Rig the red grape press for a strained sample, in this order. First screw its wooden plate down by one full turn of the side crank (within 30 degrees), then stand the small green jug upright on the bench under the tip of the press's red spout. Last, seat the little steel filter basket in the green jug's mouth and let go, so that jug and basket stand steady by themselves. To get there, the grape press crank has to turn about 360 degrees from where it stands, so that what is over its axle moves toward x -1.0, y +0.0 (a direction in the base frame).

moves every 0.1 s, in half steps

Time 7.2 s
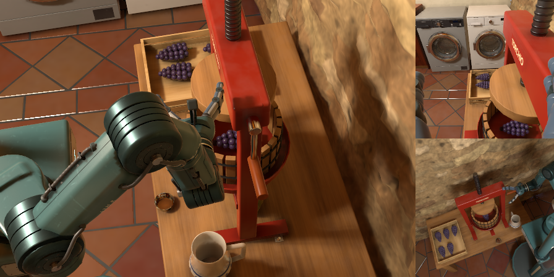C555 R479726433488512599599497512106t500437622i510562623m490562623e467665368

R498498499t500501500i500499500m500499500
R499500497500502504500t500509500i500491500m500491500
R501504492501506509500t500512500i500488500m500488500
R502510488503512516500t500511499i500489499m500489499
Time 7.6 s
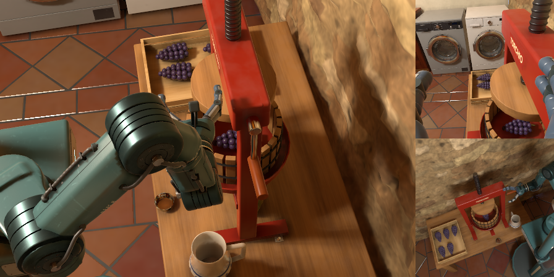C555 R479726432491511599600502509092t500446623i510552624m490552624e467666368

R506512485502516522500t500508499i500490499m500490499
R507514481504518529500t500507500i500489500m500489500
R510518478505522534500t500506500i500488500m500488500
R510520478504524536500t500506500i500488500m500488500
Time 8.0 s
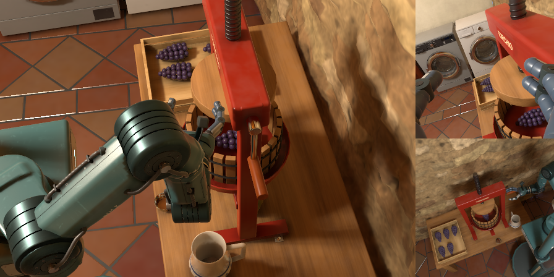C555 R482730429502508600597522496073t500454622i510541623m490541623e470669368

R510520478504524536500t500507500i500495500m500495500
R508520477506526536500t500508500i500495500m500495500
R508520477505526538500t500508500i500496500m500496500
R511520476503524537500t500501500i500499500m500499500
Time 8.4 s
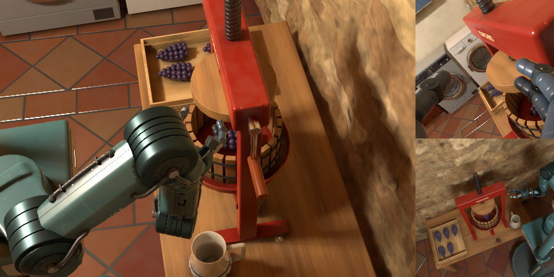C555 R485735423521508597583552478056t500463622i510533623m490533623e473673368

R511518476503524537500t500507499i500491499m500491499e496510499
R510518478505526538500t500503500i500498500m500498500
R508518477506526536500t500502500
R510518478504524536500t500501500
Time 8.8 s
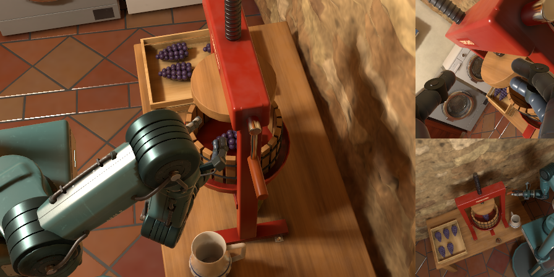C555 R488739418536512592559574467050t500466622i510530623m490530623e473675368

R512520479503524537500
R512520479505526538500i500501500m500501500
R512518479505526538500t500501500
R510518478503526537500
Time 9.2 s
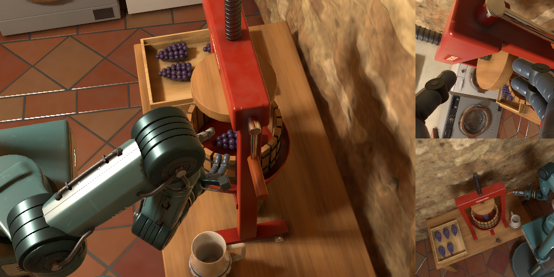C555 R492744413548522585528588461050t500467622i510531623m490531623e475675370

R510518478503526537500
R510518478506526536500
R511518476506524536500
R513518477503524537500
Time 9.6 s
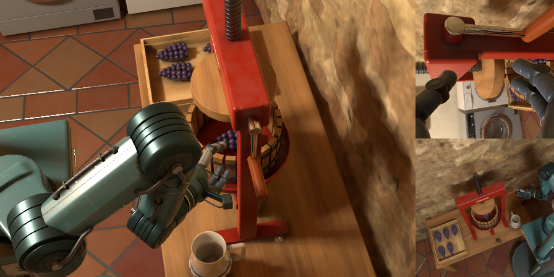C555 R494748409555532577499593462050t500467622i510531623m490531623e473673370

R513518477503526537500
R512516479503526537500
R512518479503524537500
R512518479505524538500
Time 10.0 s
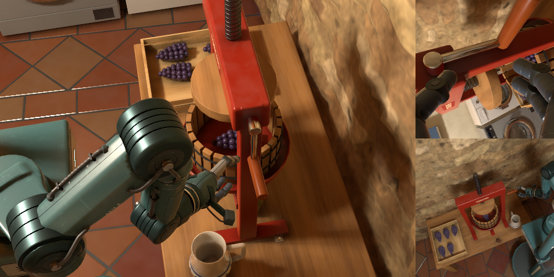C555 R498753403557548566462587470050t500467622i510531623m490531623e471669368

R515518478505526538500
R516520480503526537500
R516522485502524535500
R521528495502520530500
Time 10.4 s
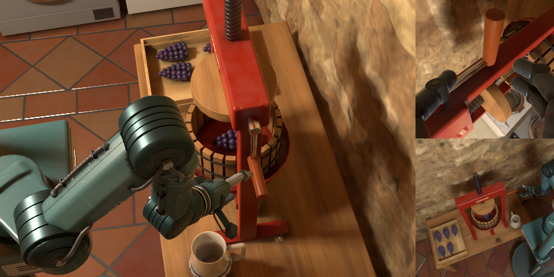C555 R501758400554561558437575481050t500467622i510531623m490531623e472666367

R526536505504516525500
R532542518502512518500
R534546530t500501500i500499500m500499500
R532544533499502502500t500509500i500491500m500491500
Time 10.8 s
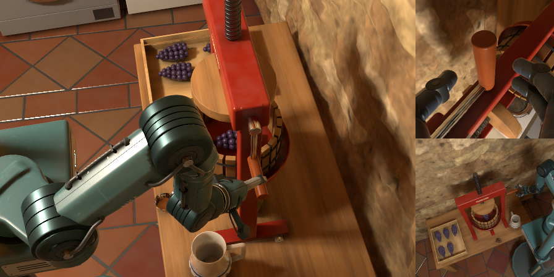C555 R508767403550567555426566488050t500467622i510531623m490531623e478672372

R528536529t500512500i500488500m500488500
R521530525t500512500i500488500m500488500
R519528524t500512500i500488500m500488500e473536498
R518526521t500504499i500496499m500496499
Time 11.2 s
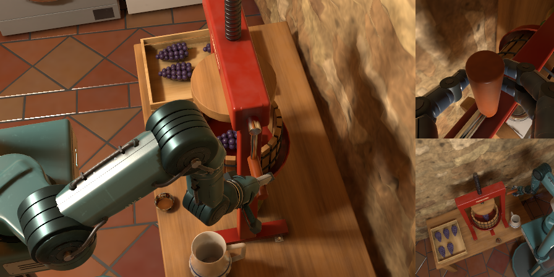C555 R515776411550567555426566488021t500482622i510517623m490517623e479680375

R510518514t500515494i500488496m500488496
R510514512t500502499i500498499m500498499e478526490
Rt500513495i500490497m500490497
Rt500497503i500501502m500501502
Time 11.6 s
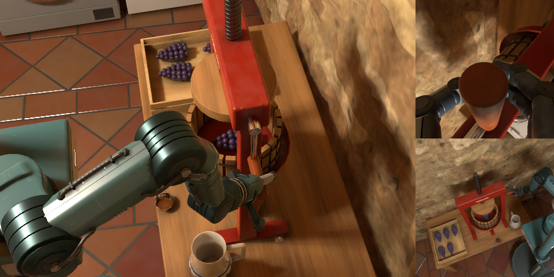C555 R517778413550567555426566488008t500489619i510511621m490511621e475685375

Rt500505499i500495499m500495499
Rt500514493i500488495m500488495
Rt500496502i500503501m500503501
Rt500491504i500506503m500506503
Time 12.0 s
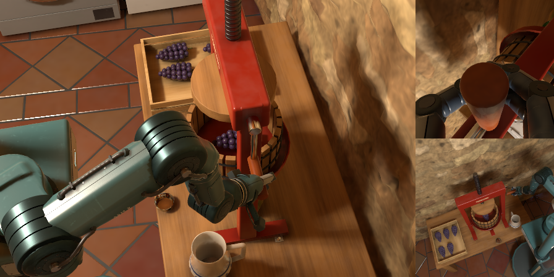C555 R517778413550567554426566488000t500494619i510507620m490507620e475685374

Rt500487506
Rt500494503
Rt500499500
R498498499
hold
R501498498
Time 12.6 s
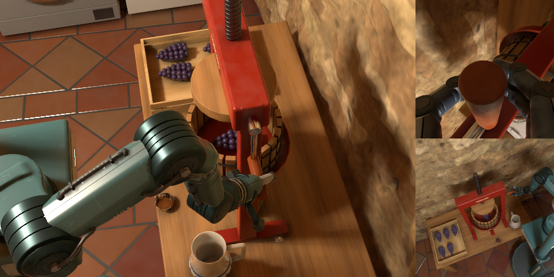C555 R516778413550567554426566488012t500486622i510512623m490512623e474685375

R512496502501500498500
R526494505501498496500
R542490507504498495500
R557482508505498493500
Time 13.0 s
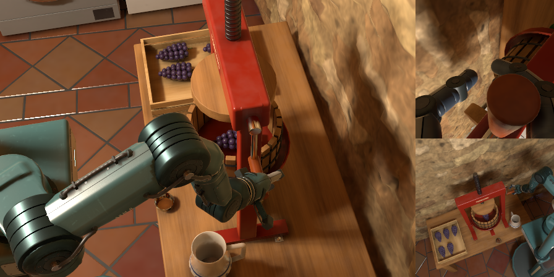C555 R522777414551565556427568488012t500486622i510513623m490513623e477686374

R569466510503498491500
R572450512505498491500
R567436510506496489500m500497499
R557426508504496489500m500496499
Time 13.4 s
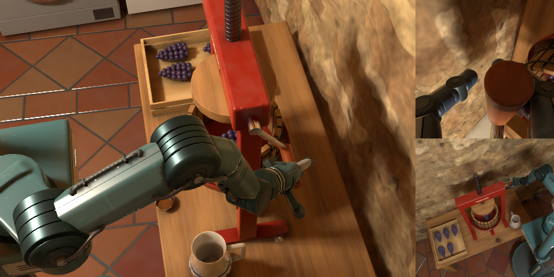C555 R538768416554559559433573489013t500486622i510513623m490516624e480684372

R542416507503498491500
R526410503505498491500m500495498
R512406502503498492500m500494498
R498406499502498494500
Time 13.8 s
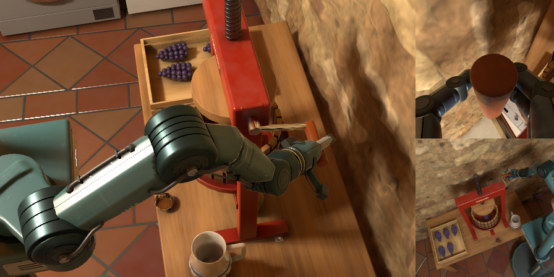C555 R546749418557554562438578489013t500486622i510513623m490515624e478674370

R482408496504498495500m500495498
R470412493m500495498
R456420492501500498500
R441428491500500500500
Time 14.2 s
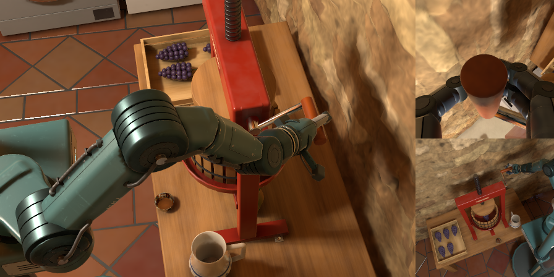C555 R540730417558552563440579490011t500486622i510513623m490512623e468660366

R429438489499500502500
R424450487499500504500
R416464486498500506500m500498499
R409480486497502509500
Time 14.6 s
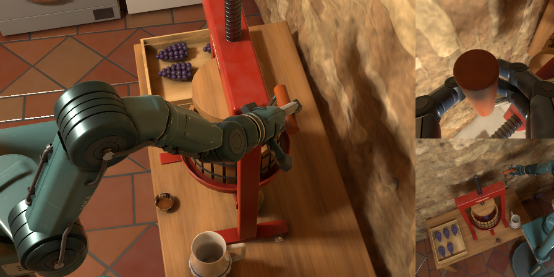C555 R524718414558554562438578490013t500485622i510513623m490511622e452650361

R407496485497502509500t500502500m500499500
R409512486497502509500t500503500m500501501e441488476
R414528485496502511500t500503500m500502501
R416540484496502511500m500502501
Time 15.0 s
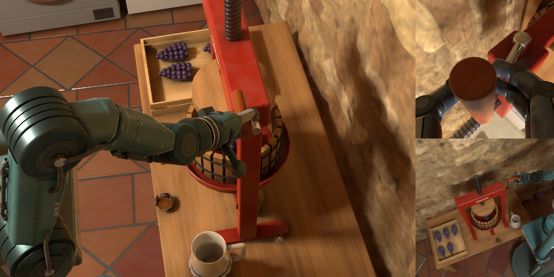C555 R504720411555560558432573489011t500486623i510513623m490511623e438646356

R426554487496502511500t500502499e471510498
R435566491494502511500e478524509
R445574493494502511500t500499500m500501500e495528519
R459582495497502509500e515532529
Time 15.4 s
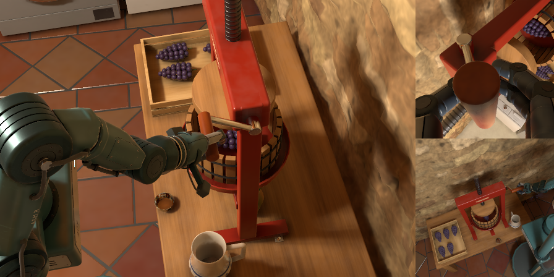C555 R490734408552566555427567488010t500488622i510513623m490512623e434650358

R477588498497500509500
R492590499495500507500
R506590500496502505500e541562534
R518588502499502504500e545570529
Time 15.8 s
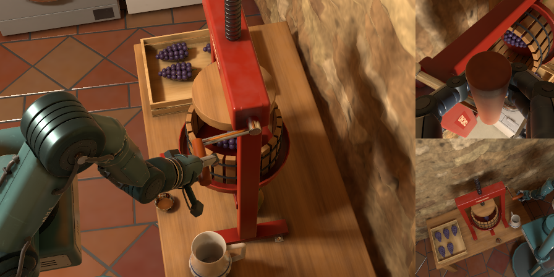C555 R488754408549570552423563487012t500486622i510513623m490513623e442661366

R532582505e555574525
R548574507e557570519
R561564508e557564513
R571554509501500498500e555562507
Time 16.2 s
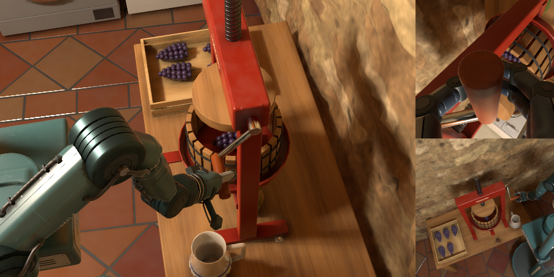C555 R497771409548570552423562487012t500486622i510513623m490513623e455677370

R581540513502498494500
R582524513503498492500t500495500i500505500m500505500
R577512511503498492500t500487500i500514500m500513500
R565500509504500495500t500479500i500525499m500521500
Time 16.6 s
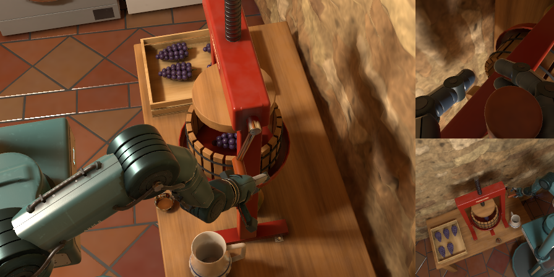C555 R513778412550568554425565487016t500484622i510515623m490515623e465687370

R548494507504500495500i500525498
R532492505i500521498
R515494501i500513498
Ri500506499
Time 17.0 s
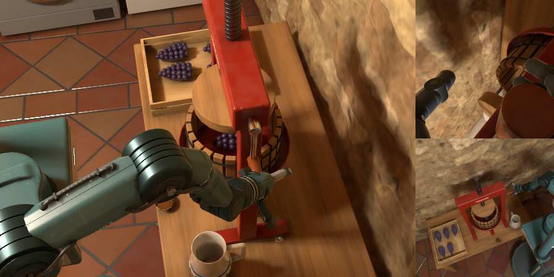C555 R523777414551565556427567488057t500466622i510542622m490533623e469689370

Ri500501500
Ri500497501m500501500
R494498498i500492502
R484492492i500490502
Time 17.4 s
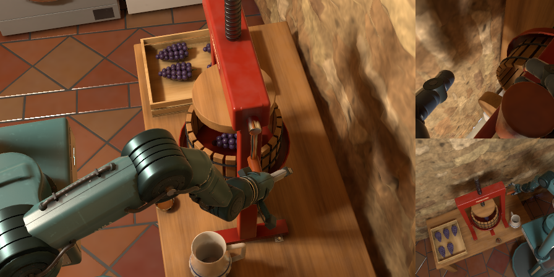C555 R522777413551565556427567488058t500465622i510541623m490534623e469689370

R470486484i500492501
R453478476
R443472468
R439462463
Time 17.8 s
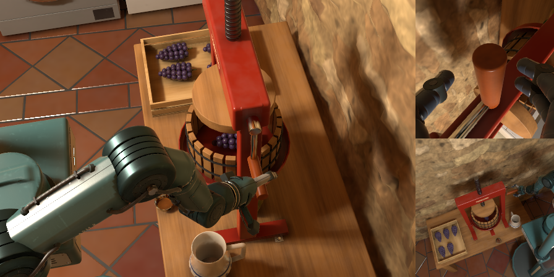C555 R512772407552565555427567489056t500465622i510535623m490534623e463683367

R434454459t500495500i500505500m500505500e450450469
R428448465t500490500i500510500m500510500
R424446474500498500500
R430450487
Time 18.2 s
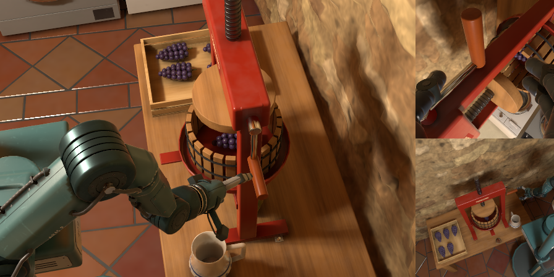C555 R496760400552565556427568488072t500456622i510543623m490543623e451671361

R438460494
R449468498e470462500
R462476499t500499500
R483488500
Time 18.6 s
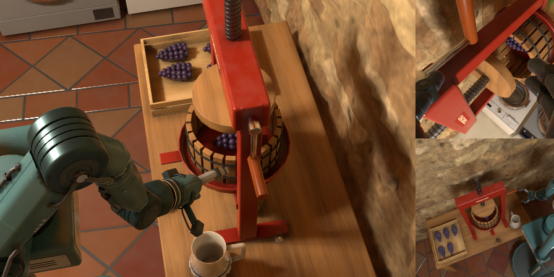C555 R487754400552565556427568488075t500455622i510545623m490544623e443662361

hold
R500500500
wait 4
R502500501
hold
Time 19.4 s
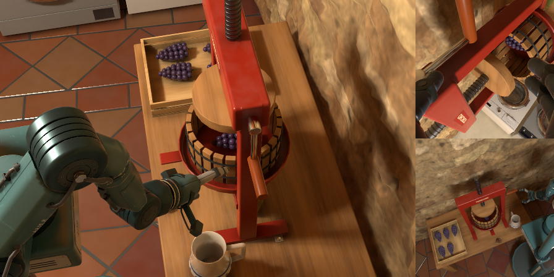C555 R487754400551565556427568488075t500454622i510545623m490544623e443662360

hold
hold
R497500503
R491502512497494501500
R481504527490484503500
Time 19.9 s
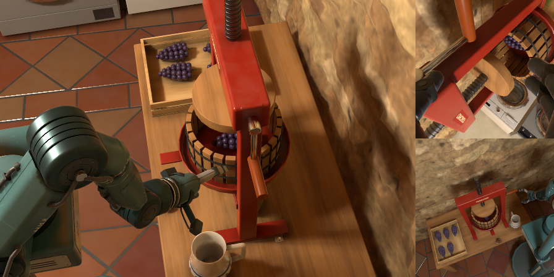C555 R486754401551565556427567487075t500454622i510545623m490544623e443662361

R471506543485472505500
R458508557479462505500
R445510563473454503500
R436510564468446501500
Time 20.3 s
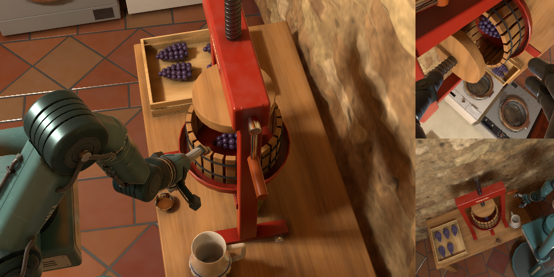C555 R476756413533576556433561457076t500454622i510545623m490544623e442660367

R428508561463440497500
R429502555459436491500
R433496550455432483500
R441488544457430473500
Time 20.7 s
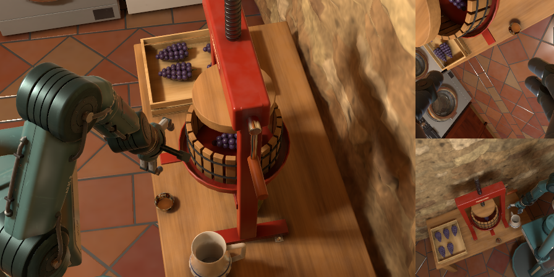C555 R463757423515589544462546420076t500454622i510545623m490544623e439656377

R451478541459432466500
R459466542464436459500
R466454547472438454500e477482534
R470444553480442450500e478482530
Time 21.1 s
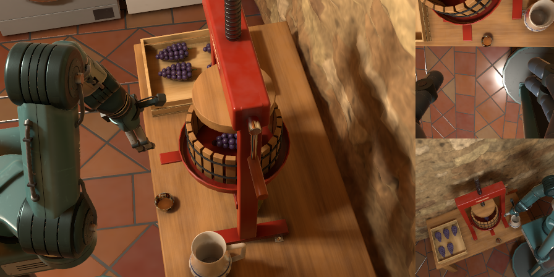C555 R452750435527593525526518405076t500454622i510545623m490544623e434651385

R474436559487448448500e476486523
R470430559495456451500e478488520
R467430554501462456500e483490517
R467434548506468462500e486492514
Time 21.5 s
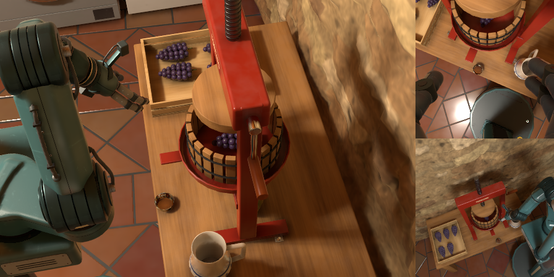C555 R447737446547582532557499418076t500454622i510545623m490544623e429648390

R470442540507474469500e488494510
R474454531509482476500e490496509
R480468518508488484500
R488482508503494491500
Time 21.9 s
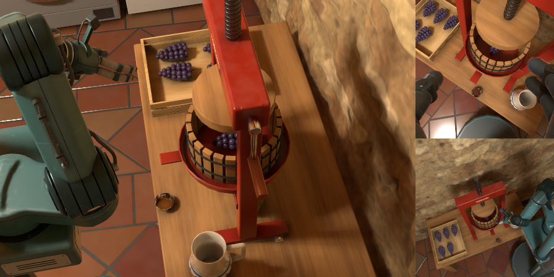C555 R440724456557568546570489430076t500454622i510545623m490544623e427647391

hold
hold
hold
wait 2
R500500494
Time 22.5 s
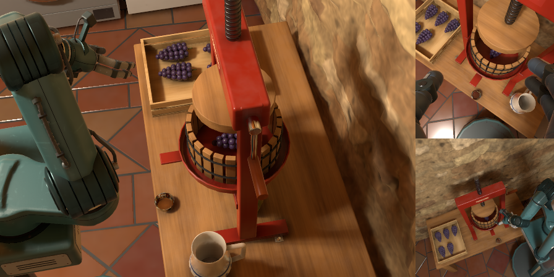C555 R440724456558567547571488430076t500454622i510545623m490544623e427647391

hold
hold
hold
hold
R499504497
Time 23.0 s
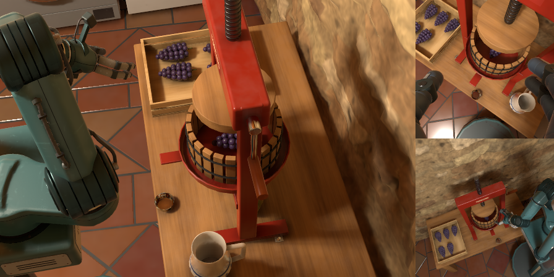C555 R440724456558567547571488430076t500454622i510545623m490544623e427647391

R499510497e502510501
R499516497e503518499
R501522498e501524498
R501528498e500530500
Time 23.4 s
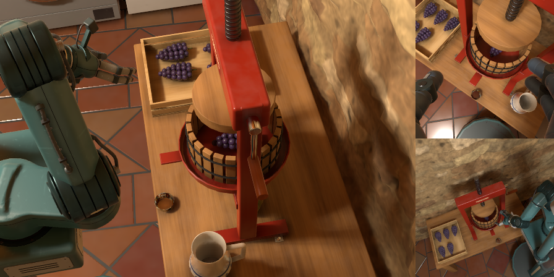C555 R440728456558567547571488430076t500454622i510545623m490544623e427651391

R499534497e500536500
R499540497e500540500
R499544497e499542502
R501550498e498544506
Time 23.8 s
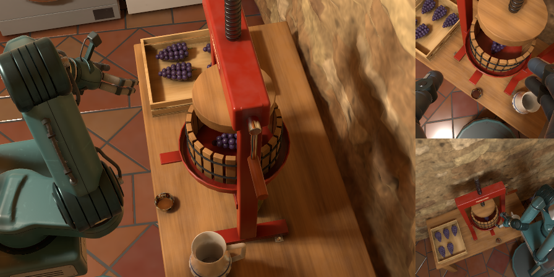C555 R440738456558567547571488430076t500454622i510545623m490544623e427660391

R501550498e498544506
R499546497e499542502
R499540497e500542500
R499538497e501540498
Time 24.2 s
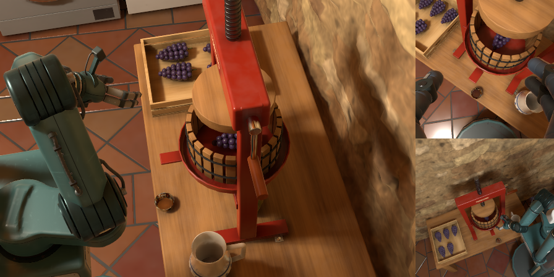C555 R440748456558567547571488430076t500454622i510545623m490544623e427669392

R499540497e500540500
R501540498e500540500
R501538498e500540500
R499540497e500540500
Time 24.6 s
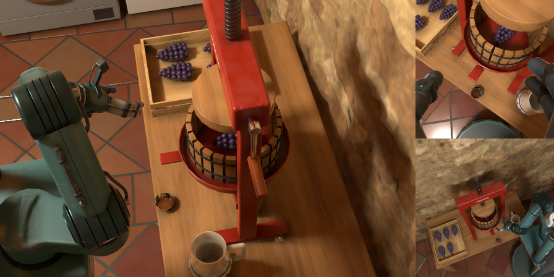C555 R440757456558567547571488430076t500454622i510545623m490544623e427678392

R499540497e502540501
R499540497e502542501
R501542498e500544500
R501542498e501542498
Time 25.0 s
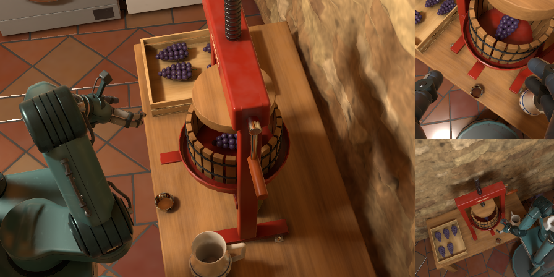C555 R440767456558567547571488430076t500454622i510545623m490544623e427688392

R499542497e500542500
R499544497e499542502
R499542497e500542500
R499542497e500542500
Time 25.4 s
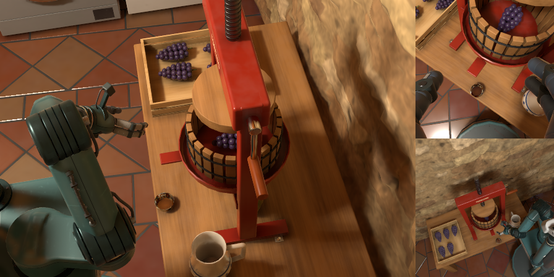C555 R440776456558567547571488430076t500454622i510545623m490544623e427697392

R501540498e500542500
R501538498e500540500
R499538497e500538500
R499538497e500538500
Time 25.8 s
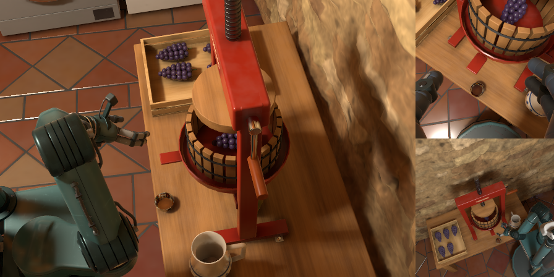C555 R440784456558567547571488430076t500454622i510545623m490544623e427706392

R501540498e499540502
R501540498e500540500
R499536497e503538499
R499538497e503540499
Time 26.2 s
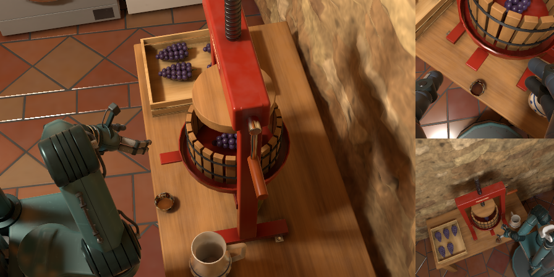C555 R440794456558567547571488430076t500454622i510545623m490544623e427715392

R501544498e500544500
R501542498e500544500
R499542497e500542500
R499542497e499542502
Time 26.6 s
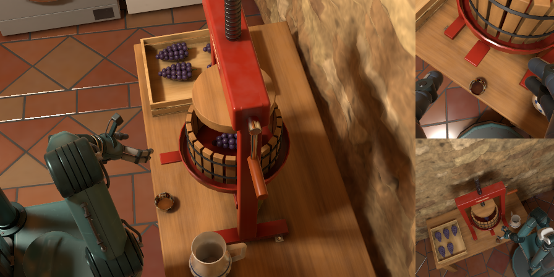C555 R440804456558567547571488430076t500454622i510545623m490544623e427725392

R499542497e499542502
R501540498e500542500
R500540500e500542500
R498540499e500542500
